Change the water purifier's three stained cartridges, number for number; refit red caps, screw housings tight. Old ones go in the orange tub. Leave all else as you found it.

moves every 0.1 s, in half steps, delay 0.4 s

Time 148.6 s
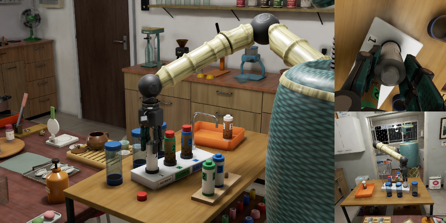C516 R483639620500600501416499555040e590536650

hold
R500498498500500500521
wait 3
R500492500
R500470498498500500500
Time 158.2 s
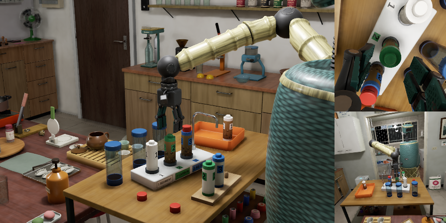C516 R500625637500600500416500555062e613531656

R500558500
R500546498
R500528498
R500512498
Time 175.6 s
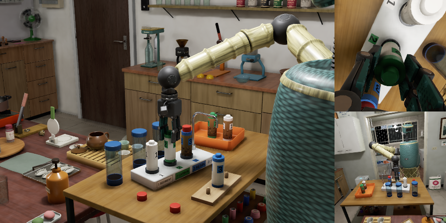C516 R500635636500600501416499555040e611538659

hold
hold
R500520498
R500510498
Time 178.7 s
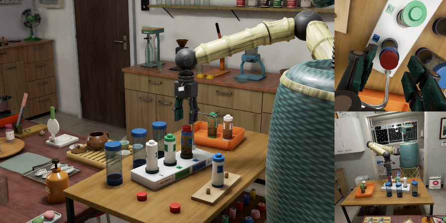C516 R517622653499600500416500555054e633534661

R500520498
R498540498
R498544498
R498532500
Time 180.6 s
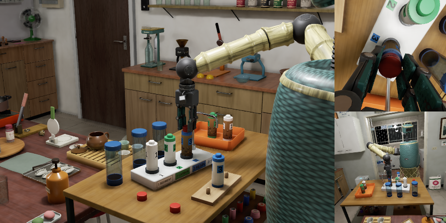C516 R518631653500600500416500555034e633538662

R500486500
R498496500
hold
hold
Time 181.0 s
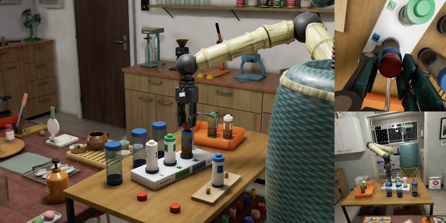C516 R518626653500600500416500555034e633536662

R500478498
R498458491
R490458467
R480474437
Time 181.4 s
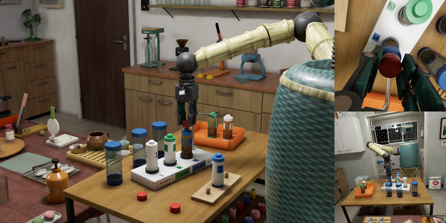C516 R517625653500600500416500555034e633536661

R471492417
R469510406
R472522405
R472528405500500500500
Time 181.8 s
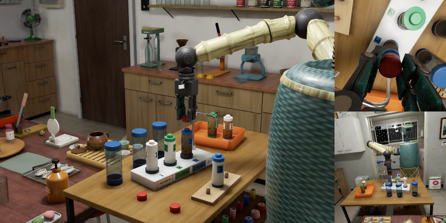C516 R516618649500600500416500555034e633532660

R470530404
R470530404
R472532405
R471536409
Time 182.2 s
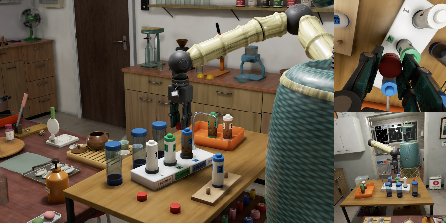C516 R510621628500600500416500555034e623528657

R474548415
R475560420
R479570431
R482578444
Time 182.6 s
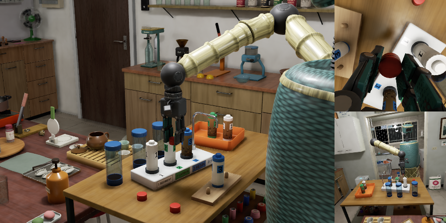C516 R503628608500600501416500555034e608527653

R488590457
R492594470
R495592483
R498578491
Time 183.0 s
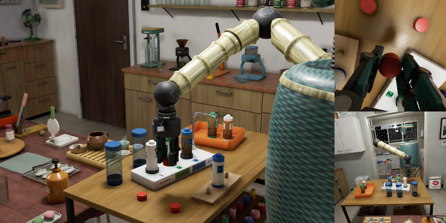C516 R498642591500600500416500555034e592530648

R501556496
R502534498
R500518500
R500512500
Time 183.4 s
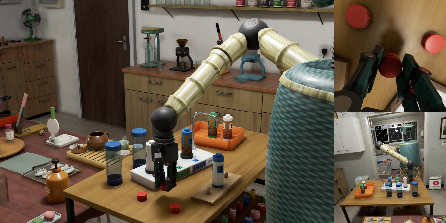C516 R496662586500600500416500555034e579540646

R500506500
hold
hold
R500500500
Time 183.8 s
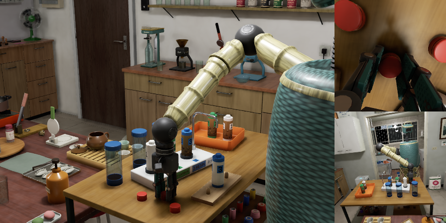C516 R496669585500600500416500555034e576546646

hold
hold
hold
R500500500500500500520
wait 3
R500490500
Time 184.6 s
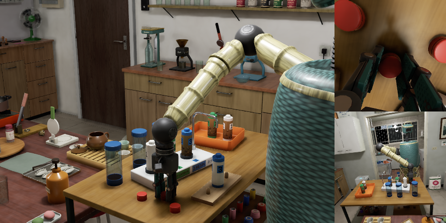C516 R496669585500600500416500555034e576546646

R500470500
R500444500500500500508
R501416504
R504400513
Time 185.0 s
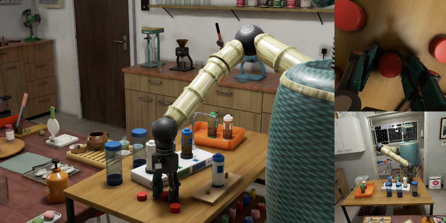C516 R496669585500600500416500555054e576546646

R507396526
R514402542
R519414559
R522426574
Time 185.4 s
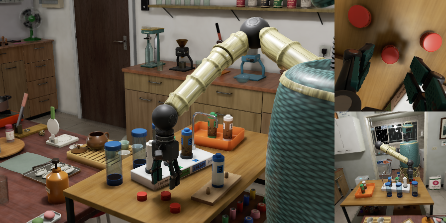C516 R496655586500600500416500555062e580539646

R526442587
R528456595
R530468599
R531474602
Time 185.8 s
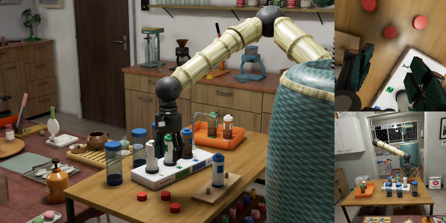C516 R500634597500600500416500555062e594529649

R531476602
R531478602
R531482602
R530486598
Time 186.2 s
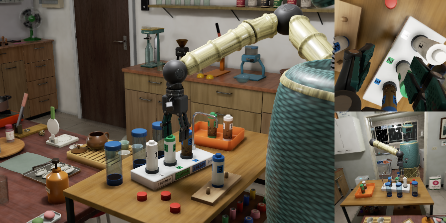C516 R506625618500600500416500555062e612528654

R529496591
R523510572
R511524539
R502528511
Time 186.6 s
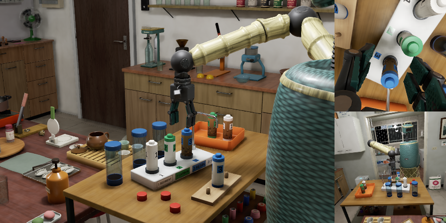C516 R513621641500600499416500555062e626530658

R498518500
hold
R500498498
hold
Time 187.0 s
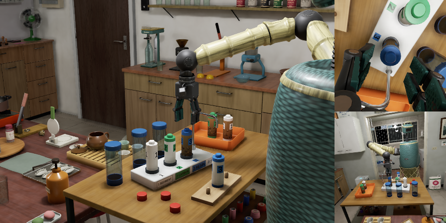C516 R518624654500600500416500555062e633534661

R500506500
R498524498
R498542498
R500554500
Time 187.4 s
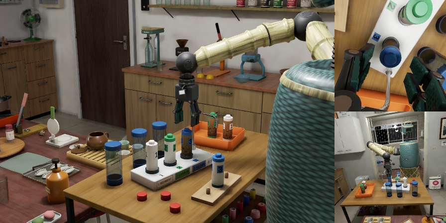C516 R518625653500600500416500555062e633535661

R500554500
R500542498
R500524498
hold
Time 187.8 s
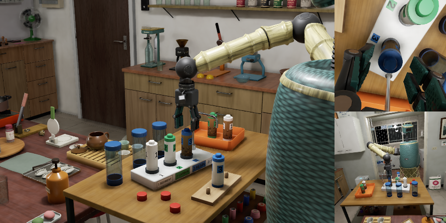C516 R517631653500600500416500555062e632537662

hold
R500498498500500500460
R500500500500500500460
R500500500500500500460
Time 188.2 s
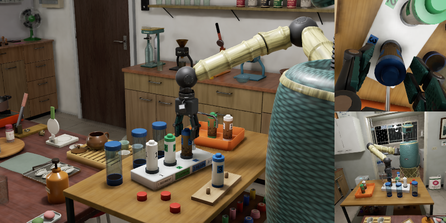C516 R517639653500600500416500555062e630541663

R500500498500500500460
R500500498500500500490
R500500498500500498490
R500500498498500498490
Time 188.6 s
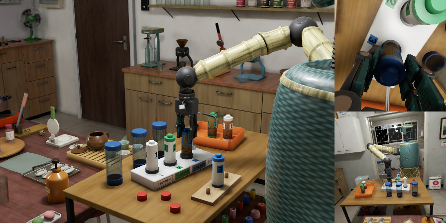C516 R517639653500600500416500555042e630541663

hold
hold
hold
hold
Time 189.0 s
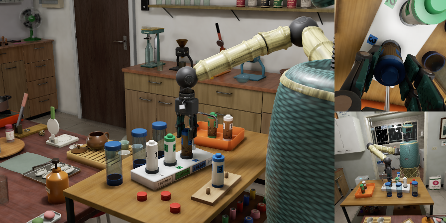C516 R517639653500600501416499555041e630540663

R500490498
R500480498
R500470498
R501462496
R501464496
R501462496
hold
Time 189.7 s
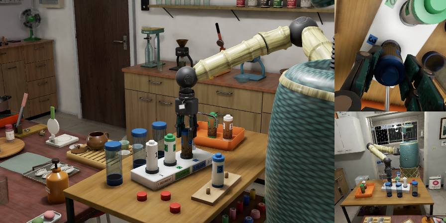C516 R517639654500600500416500555041e631540663

hold
R501466496
R500448498
R501426496
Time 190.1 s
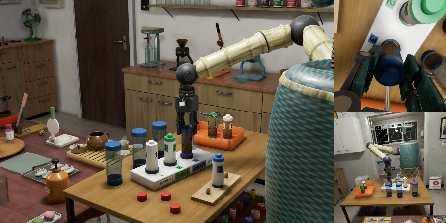C516 R517635654500600500416500555041e631539662

R501408496
R500412500
R501410506
R502400511
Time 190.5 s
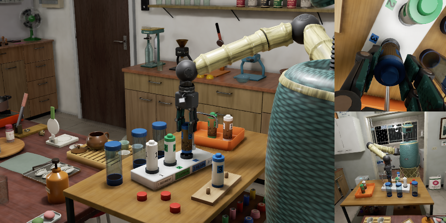C516 R517632654500600500416500555041e632537662

R506394511
R512396521
R518402534
R528424554
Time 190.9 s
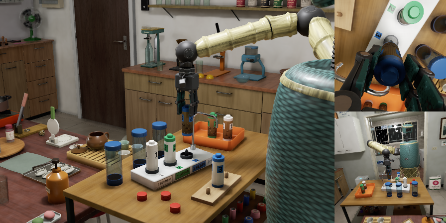C516 R518612654500600500416500555041e635529659

R539448573
R547484583
R548514587
R548534587
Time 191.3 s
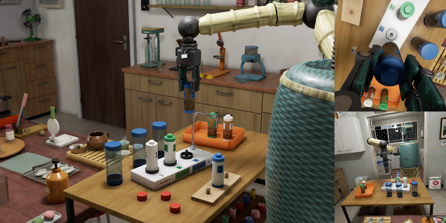C516 R520589659500600500416500555041e640522655

R547542584
R545546582
R545548580
R542552577
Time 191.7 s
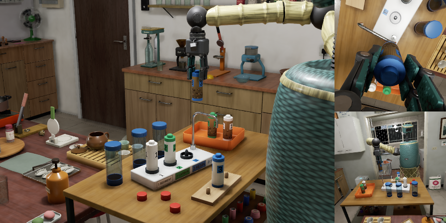C516 R530584676500600499416501555041e649525656

R541560573
R536570564
R532580557
R526588546
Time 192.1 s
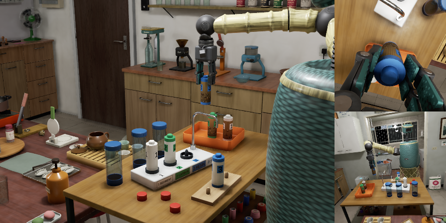C516 R541594695500600499416501555041e655532660

R518594532
R512600521
R506600511
R504594503
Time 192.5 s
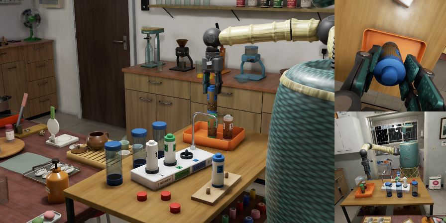C516 R549610710500600499416501555041e659541662

R500584498
R499560496
R498536498
R500520498
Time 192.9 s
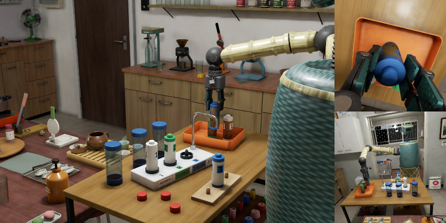C516 R552632716500600500416501555041e658550665

R500512498
hold
hold
R498502498500500500520
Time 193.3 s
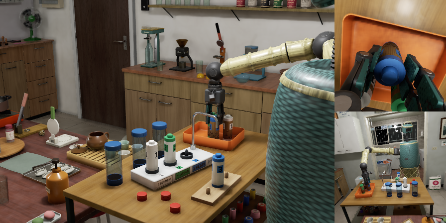C516 R552647716500600500416501555041e657555667

hold
hold
hold
R500484498
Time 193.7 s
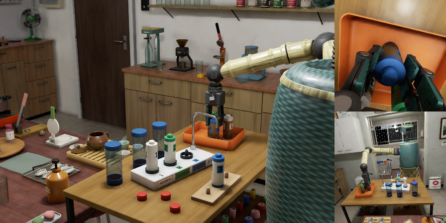C516 R553648716500600500416500555041e657556667

R500460498
R499432496e511480494
R498410491
R496404471
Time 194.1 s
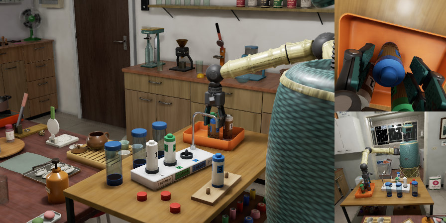C516 R552649716500600500416500555061e657556667

R493414440
R492430415
R492440405
R493448399
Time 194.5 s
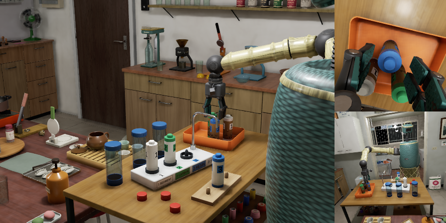C516 R552635715500600500416500555061e659552666

R492454396
R490458394
R490464392
R491474390
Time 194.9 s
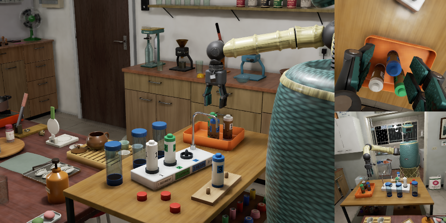C516 R551619699500600501416500555061e665543662

R491482388
R491490388
R492500386e486488497
R491510388
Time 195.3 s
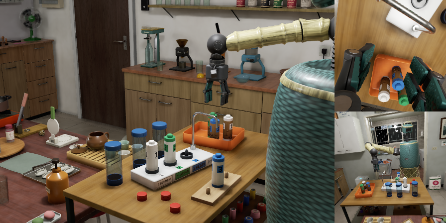C516 R549610676500600501416499555061e668537659

R491520390
R489528390
R489536390
R490542392
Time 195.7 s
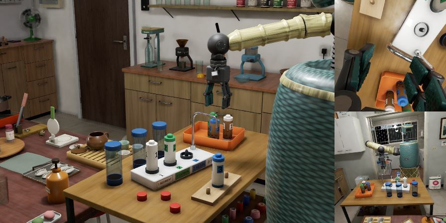C516 R548607652500600501416499555061e667532658

R492546396
R492552403
R493560409
R493558429
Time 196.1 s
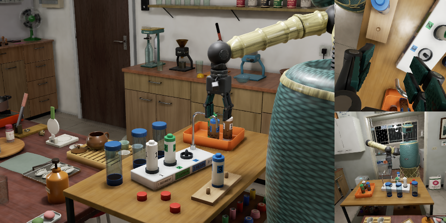C516 R546613628500600501416500555061e659528657

R495548460
R499532484
hold
hold
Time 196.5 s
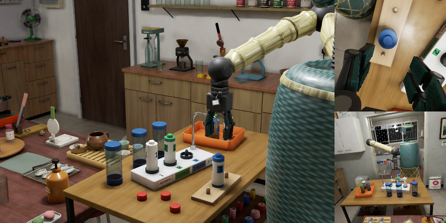C516 R544624607500600501416500555061e645526657

hold
hold
R500520500
R500540500e484524509
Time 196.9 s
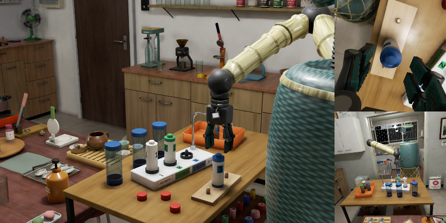C516 R544632602500600500416500555061e639527658

R498554500e479530512
R498556500e477530512
R500544500
R500528498
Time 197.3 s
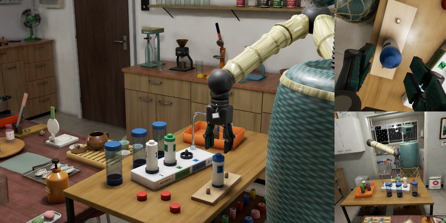C516 R544633602500600500416500555061e639528658

R500512498
hold
R500500500
R500500500500500500460
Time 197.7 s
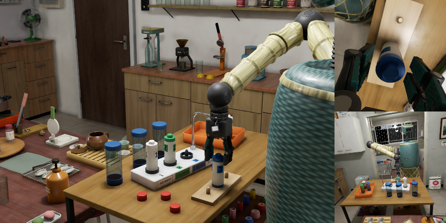C516 R544644602500600500416500555061e635534661

R500500500500500500460
R500500498500500500460
R500500498500500500460
hold
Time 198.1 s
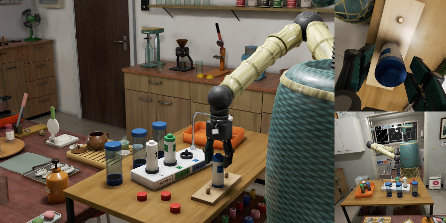C516 R544646602500600500416500555061e634535661

hold
R500482500
R500460500
R498438500
R495426505
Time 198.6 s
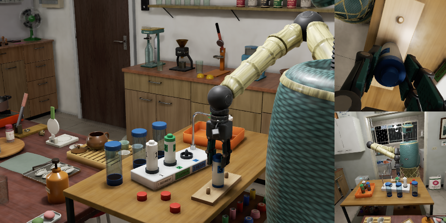C516 R544646602500600500416500555041e634535661

R482430529
R469438555
R461454576
R455466585e504508503
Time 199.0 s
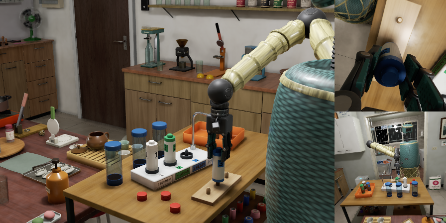C516 R544638602500600500416500555041e637531660

R453474587e497514506
R452480588
R452484590
R452488590
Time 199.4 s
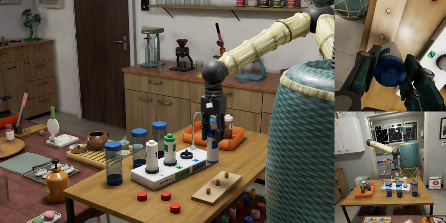C516 R538625613500600499416500555041e642527658

R452492588
R455498585
R465516566
R477534544
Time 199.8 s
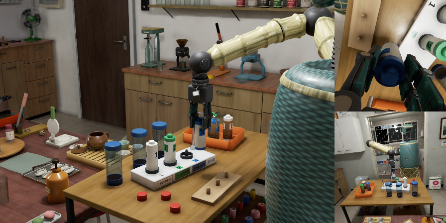C516 R528620633500600499416501555041e641530659

R488540520
R497534504
R500518498
R500504498
